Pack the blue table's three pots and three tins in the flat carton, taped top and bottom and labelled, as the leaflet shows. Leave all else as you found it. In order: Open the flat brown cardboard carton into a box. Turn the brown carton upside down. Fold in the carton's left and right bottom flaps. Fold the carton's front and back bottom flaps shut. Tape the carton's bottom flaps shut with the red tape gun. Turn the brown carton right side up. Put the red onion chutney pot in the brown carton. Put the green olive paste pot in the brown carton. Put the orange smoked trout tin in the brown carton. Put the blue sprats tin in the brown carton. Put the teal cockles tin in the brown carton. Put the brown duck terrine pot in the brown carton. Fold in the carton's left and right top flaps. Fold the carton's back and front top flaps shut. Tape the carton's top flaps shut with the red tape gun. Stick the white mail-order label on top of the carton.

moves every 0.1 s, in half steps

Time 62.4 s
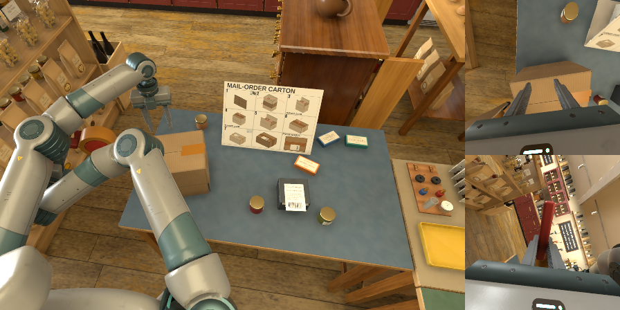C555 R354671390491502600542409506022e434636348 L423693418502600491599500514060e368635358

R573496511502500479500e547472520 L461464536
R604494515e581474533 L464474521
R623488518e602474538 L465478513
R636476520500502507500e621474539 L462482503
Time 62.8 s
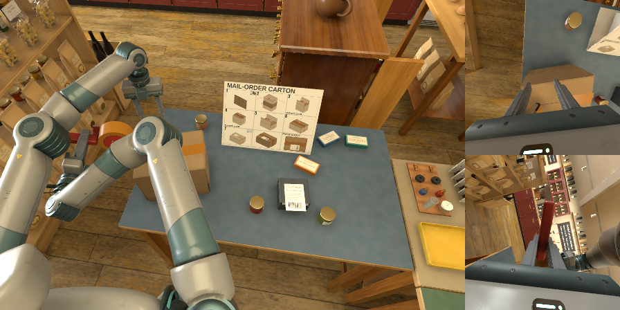C555 R373670393491503600537407506022e446631353 L416689423502600491599500514060e370632357

R644462520498502518500e642474536 L460484499
R650450522497502529500e658476530 L460484495
R654444522495502535500e674480521 L464486493
R660438524494502544500e689488510 L473490486
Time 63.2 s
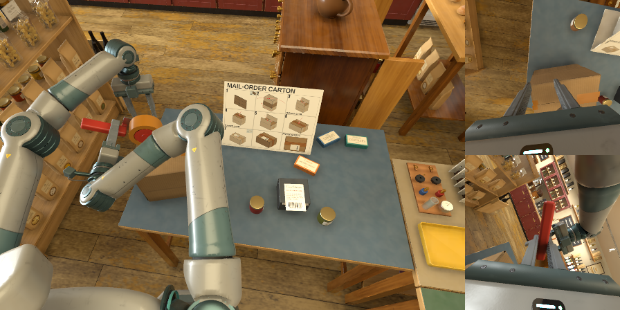C555 R399662397491504599554416509022e473626358 L409686423501600491599500514060e363630357

R664432522492502555500e705498496 L482494480
R668428522492502562500e719508479 L491498474
R673430523492502565500e727516458 L495500468
R676444525493502563500e723516434 L504506455
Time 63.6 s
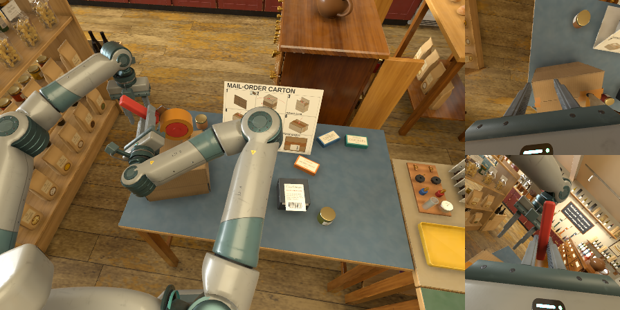C555 R426652401489507599579440513022e512627355 L407686419501600492599500514060e356630357

R676460525492500562500e720530410 L512514440
R677474523492500562500e715550390 L518520430
R679482525490502561500e701562371 L524524425e463510497
R673498523493502556500e674568364 L533532423e478510497
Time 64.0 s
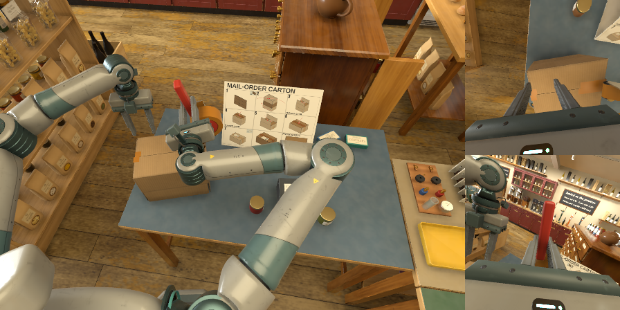C555 R458646405486507599596478515022e551634336 L410690408501600492599500514060e347630356

R658522520494502549500e645570364 L543542423
R631546516494500542500e608568380 L545548429
R604562515494500534500e574566405 L539546442
R573574511495502525500e545560437 L527542460
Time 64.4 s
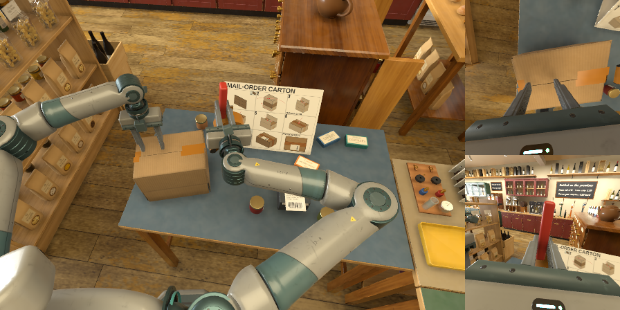C555 R486655409484507598598510515022e574647312 L419699395501600492599501514060e345633356

R543582505498502518500e526550462 L515536478e508518503
R521574502e511540483 L507528490e507528504
R507560500499500504500e503530495 L501518496e508522506
R502536497 L501510496e505516503
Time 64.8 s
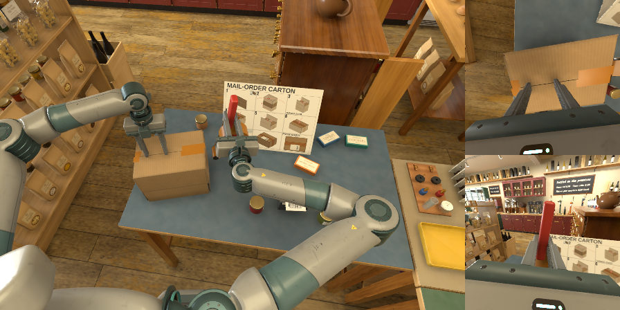C555 R490667410484506599598516515022e577655307 L420704393501600491599500514060e345636356

R499516494
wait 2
R497496498
hold
R497496498
hold
R494496498
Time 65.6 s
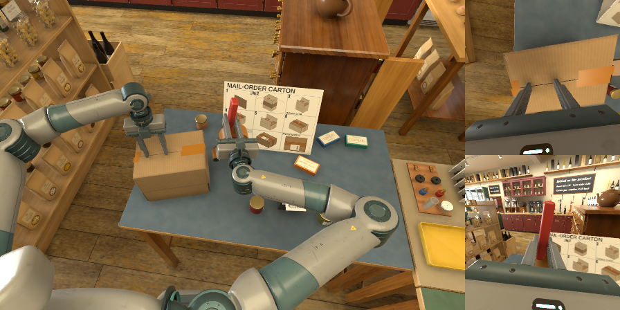C555 R490670410484507598598517515022e577656307 L420704393501600491599500514060e345637356

R492496497
hold
hold
R499496497502500501500
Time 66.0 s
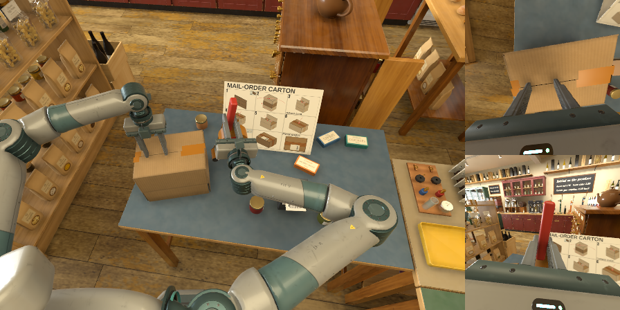C555 R490670410484507598598517515022e577656308 L420704393501600491599500514060e346637356

hold
R497496498
R491494496499500502500 L498504496
R482494495499500504500
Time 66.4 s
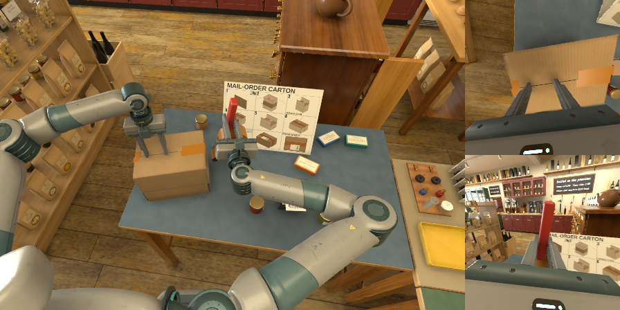C555 R489670410484507598597517515022e576656308 L420704393501600492599500514060e345637356

R473494494498500506500
R468496493500500507500 L498506496
R470496494500500507500
R477496494500500507500
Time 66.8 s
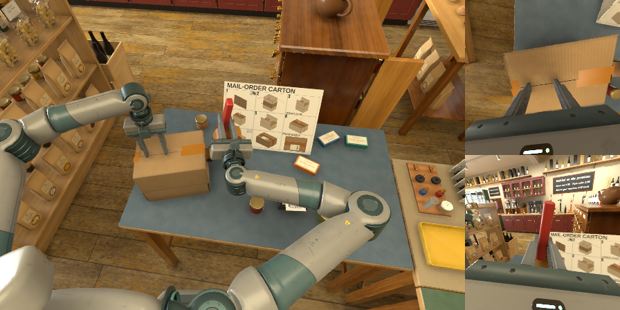C555 R485670409485507599597520514022e574657312 L420704393501600492599500514060e345637356

R479496495
L499506497
hold
hold
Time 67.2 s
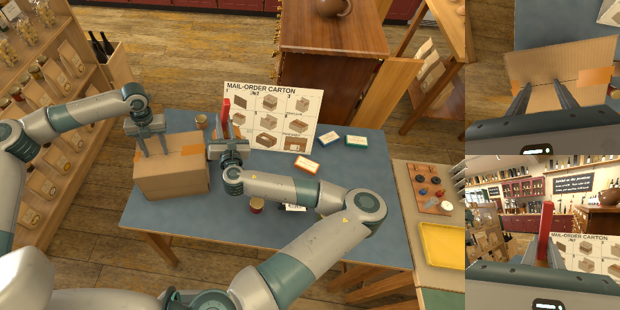C555 R484670409485507599597519514022e573657313 L420704393501600492599500514060e345637357

R491498496
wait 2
R491484496
R491468496
R491448496e499472502
R491438496
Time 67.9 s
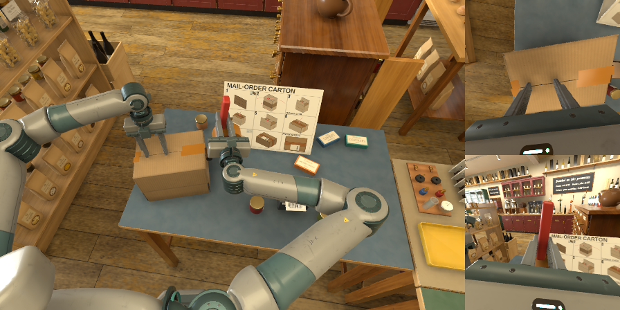C555 R484666409485507599597520514022e573655313 L420704393501600492599500514060e345637356

R489434495500498507500
R486438495501498506500
R482444495501498503500
R477454494502498501500
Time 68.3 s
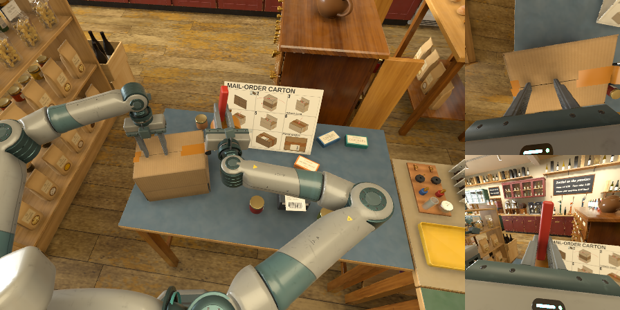C555 R483655409484507599597519514022e573649314 L420704393501600492599500514060e345637356

R473468494501500498500
R471480493
R470490494502500494500
R473498494502500494500e480494525
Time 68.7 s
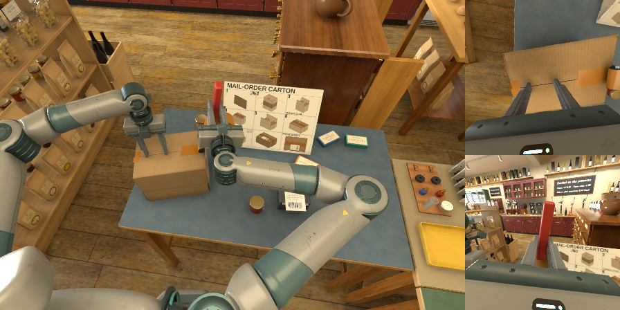C555 R478652408484507599597518514022e570647318 L420704393501600492599500514060e346637356

R472502495502500489500e479492527
R468504493502500487500e474492531
R458504491501500484500e466490540
R452498489502500487500e461486544
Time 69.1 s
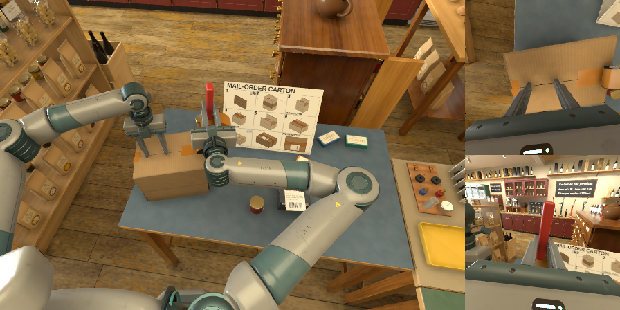C555 R473652407485507599598510514022e565645323 L420704393501600492599500514060e346637357

R462500491500500490500e470492533
R479502495500500493500e482500519
R494502498e497500505
hold
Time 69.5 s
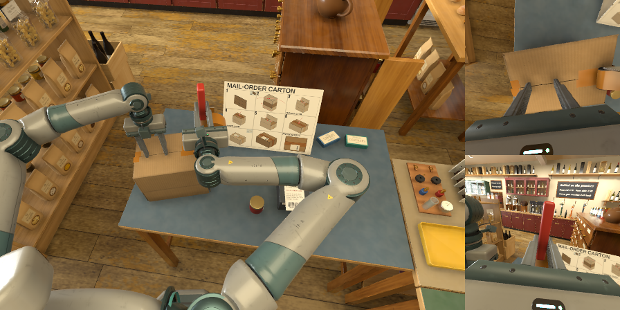C555 R468652406485507599599506514022e561644328 L420704393501600492599500514060e346637357

hold
hold
R481500497500500493500 L498496496
R460498492502500487500 L496484499
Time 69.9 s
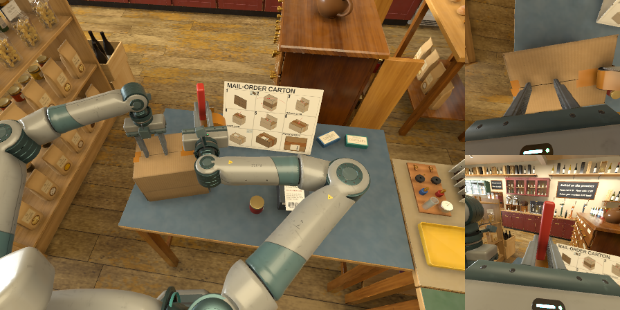C555 R468652406485508599599506514022e561643328 L420704393501600492599500514060e346637356

R435496490503500478500 L480466518
R421496485504500473500e425478565 L461448539
R415496483505498472500e416474564 L444438561
R414500485506498470500e411472560 L437438571
